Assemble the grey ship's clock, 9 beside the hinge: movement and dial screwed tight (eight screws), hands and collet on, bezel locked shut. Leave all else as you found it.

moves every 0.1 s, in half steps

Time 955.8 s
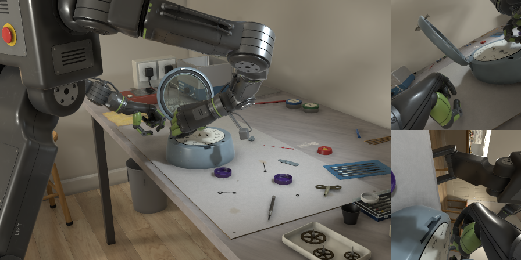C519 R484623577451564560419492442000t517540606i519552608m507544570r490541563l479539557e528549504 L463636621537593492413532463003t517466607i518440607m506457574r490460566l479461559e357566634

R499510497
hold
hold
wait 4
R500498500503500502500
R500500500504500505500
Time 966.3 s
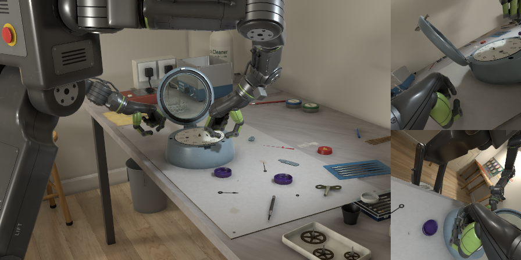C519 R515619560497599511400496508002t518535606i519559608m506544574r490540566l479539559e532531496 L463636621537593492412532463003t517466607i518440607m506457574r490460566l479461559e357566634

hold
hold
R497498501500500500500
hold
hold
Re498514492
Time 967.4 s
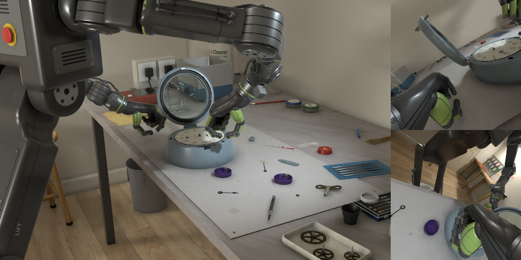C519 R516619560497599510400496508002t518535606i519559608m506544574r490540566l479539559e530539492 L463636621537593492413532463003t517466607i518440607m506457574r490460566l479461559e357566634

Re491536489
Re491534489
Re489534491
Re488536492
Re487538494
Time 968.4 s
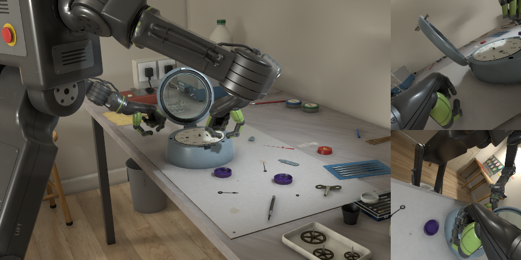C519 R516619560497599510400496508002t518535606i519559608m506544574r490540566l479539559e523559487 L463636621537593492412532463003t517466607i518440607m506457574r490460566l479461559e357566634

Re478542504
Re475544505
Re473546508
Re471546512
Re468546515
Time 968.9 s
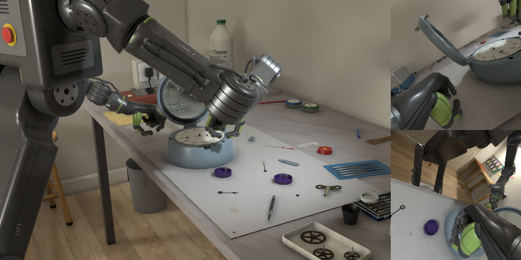C519 R516619560497599510400496508002t518535606i519559608m506544574r490540566l479539559e516571488 L463636621537593492412532463003t517466607i518440607m506457574r490460566l479461559e357566634

Re465546520
R497498501500500500500e463546523
R500502493497520501500e468534498
R504508479493548503500
R507508471493564503500
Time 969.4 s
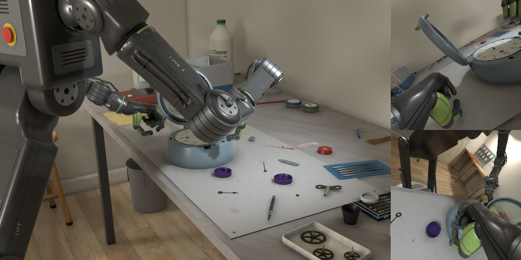C519 R517621557498600508405495532002t518535606i519559608m506544574r490540566l479539559e507580487 L463636621537593492413532463003t517466607i518440607m506457574r490460566l479461559e357566634

R510508471493568503500e469510438
R509508472492568504500
R508510474492568504500
R509510475494568506500
R509508472494568506500e452512449
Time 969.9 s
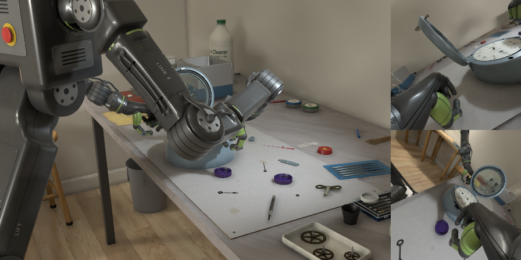C519 R520624549496600503444495583002t518535606i519559608m506544574r490540566l479539559e497582470 L463636621537593492413532463003t517466607i518440607m506457574r490460566l479461559e357566634

R507508471496568507500e445514453
R507510471497568508500e441514458
R509510472497568508500e438514466
R508510477498568506500e435516476
R505508482498568506500e431520485
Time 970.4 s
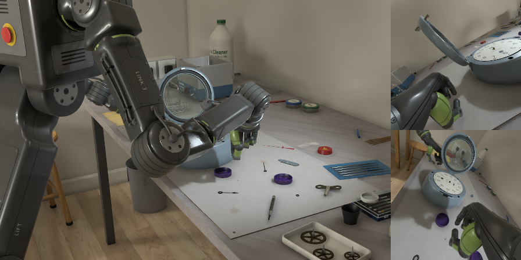C519 R522627542491599506506495600002t518535606i519559608m506544574r490540566l479539559e481586460 L463636621537593492412532463003t517466607i518440607m506457574r490460566l479461559e357566634

R501510488499568504500
R499510494502568504500e414536517
R497508498502568504500e393552556
R496510499502568504500e379556588
R494510501502568504500e385542596
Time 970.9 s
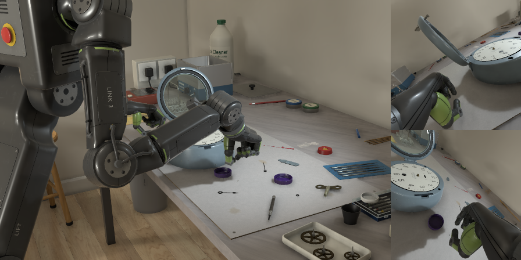C519 R522630541493599514565494575002t518535606i519559608m506544574r490540566l479539559e455598470 L463636621537593492413532463003t517466607i518440607m506457574r490460566l479461559e357566634

R496510502502568504500e387528622
R497508501503560502500e398516631
R496506499502532501500e442504584
hold
R500498500
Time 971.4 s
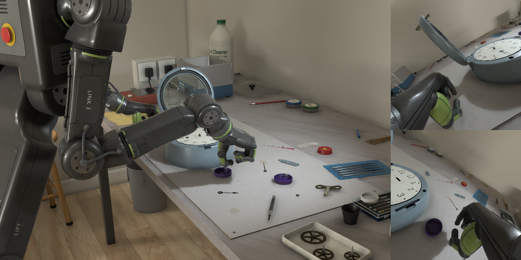C519 R522631541496598518587495549002t518535606i519559608m506544574r490540566l479539559e435601492 L463636621537593492413532463003t517466607i518440607m506457574r490460566l479461559e357566634

R500498500500500500500
hold
hold
R499498502500498500500
R503494507501496498500
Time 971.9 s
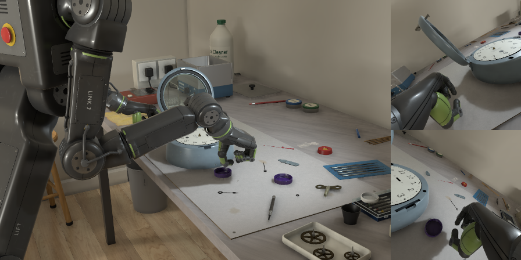C519 R522631541496598517587495550002t518535606i519559608m506544574r490540566l479539559e435601493 L463636621537593492413532463003t517466607i518440607m506457574r490460566l479461559e357566634

R507488514503492495500e515502488
R512482522506488492500e523502479
R513478531508482488500e530502477
R512470539509478487500e539502473
R511466545512474486500e548502467
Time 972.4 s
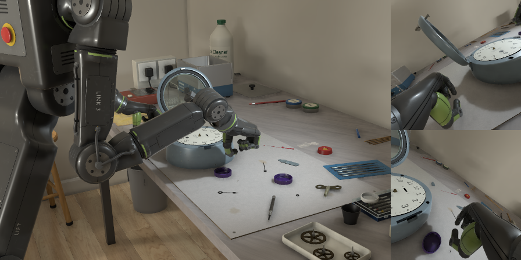C519 R526625550502597523577483562002t518535606i519559608m506544574r490540566l479539559e442602488 L463636621537593492413532463003t517466607i518440607m506457574r490460566l479461559e357566634

R509464552513468484500e558498464
R501464553513466484500e563494460
R492462555512464486500e569488457
R484466552511460488500e576484455
R478470548511458488500e582476453
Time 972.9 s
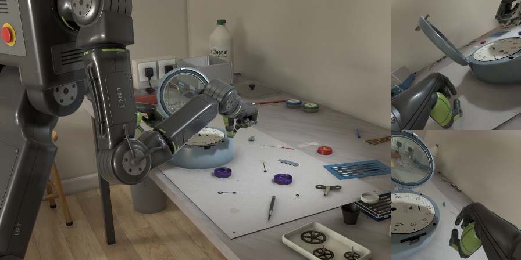C519 R524616566505594534548468581002t518535606i519559608m506544574r490540566l479539559e460600477 L463636621537593492413532463003t517466607i518440607m506457574r490460566l479461559e357566634

R471478540510460492500e583470452
R467482531508460496500e587460452
R464492522504462498500e588452455
R463498509502464501500e585444458
R466506497498468503500e583436459
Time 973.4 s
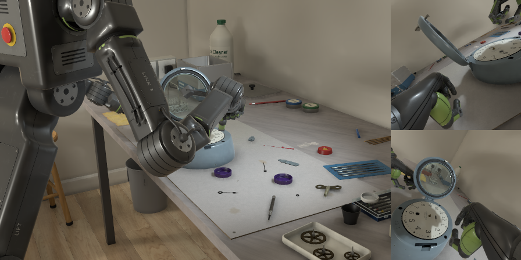C519 R515614572495593537516464592002t518535606i519559608m506544574r490540566l479539559e483588465 L463636621537593492413532463003t517466607i518440607m506457574r490460566l479461559e357566634

R472512484494472506500e579430464
R480516472492478509500e574424468
R488518463489484509500e569420472
R496520456487488508500e563418477
R503518452486492507500e554420483
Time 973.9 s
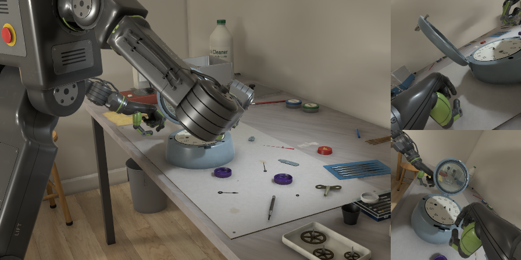C519 R511620563482595526502474597002t518535606i519559608m506544574r490540566l479539559e503568456 L463636621537593492412532463003t517466607i518440607m506457574r490460566l479461559e357566634

R513516448484498506500e547420488
R518514447485502504500e540422491
R523512448484504502500e533428493
R524510449484506502500e527434496
R527506453487506501500e520442499
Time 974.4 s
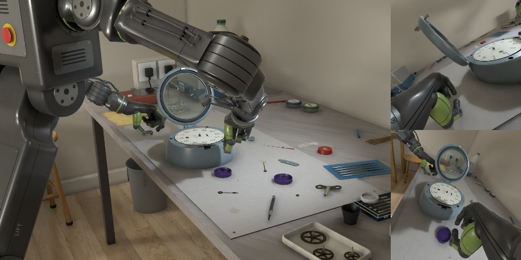C519 R517624549480597513506488599002t518535606i519559608m506544574r490540566l479539559e513547454 L463636621537593492412532463003t517466607i518440607m506457574r490460566l479461559e357566634

R526502457488506499500e516450501
R524500463488506499500e512460501
R517500471491506499500e509468501
R512498479496504499500e506476502
R505498489497502501500
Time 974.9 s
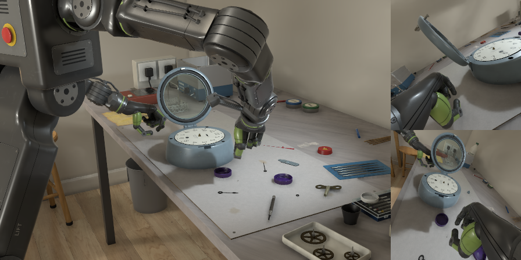C519 R523624540480598507511495599002t518535606i519559608m506544574r490540566l479539559e516536454 L463636621537593492412532463003t517466607i518440607m506457574r490460566l479461559e357566634

R501498496
hold
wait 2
R497496501
R497494508503502499500
R498492518509506501500
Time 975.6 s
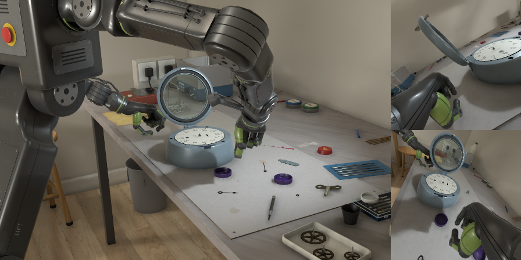C519 R523624541480598508512494599002t518535606i519559608m506544574r490540566l479539559e516536454 L463636621537593492412532463003t517466607i518440607m506457574r490460566l479461559e357566634

R497488529516512501500
R498484539521516502500
R500478550525520502500
R506472557529526503500e496522502
R512466558533532505500e497524505
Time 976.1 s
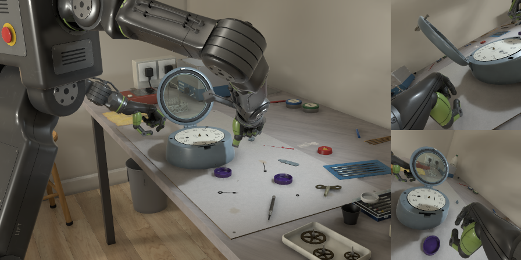C519 R525618555482592534531473591002t518535606i519559608m506544574r490540566l479539559e515541454 L463636621537593492412532463003t517466607i518440607m506457574r490460566l479461559e357566634

R517462557534538506500
R524462554536544507500
R532462545535550509500
R537466534531554511500
R540472522528558512500
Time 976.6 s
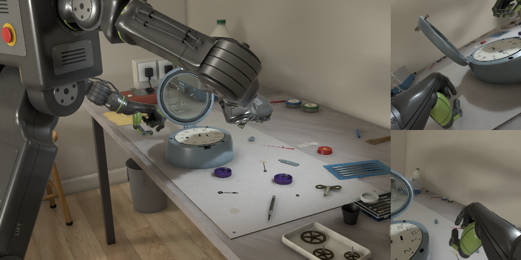C519 R534608568497575566569454556002t518535606i519559608m506544574r490540566l479539559e513550455 L463636621537593492412532463003t517466607i518440607m506457574r490460566l479461559e357566634

R542482509524562514500
R540496493518564517500
R535508480512562518500
R524518471506562521500e486544517
R513530463499560523500e488540521
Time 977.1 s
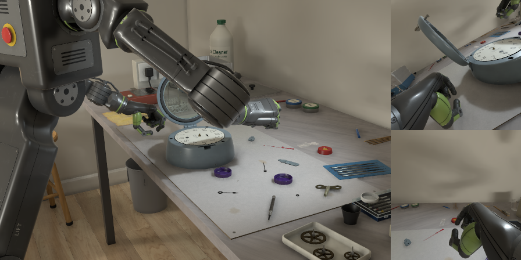C519 R545610564525569568594465501002t518535606i519559608m506544574r490540566l479539559e508562458 L463636621537593492412532463003t517466607i518440607m506457574r490460566l479461559e357566634

R500538457492556526500e486540522
R483544453487552527500e483540522
R472544452482548527500e484538523
R462540453481542526500e486534524
R453538454478536526500e486530522
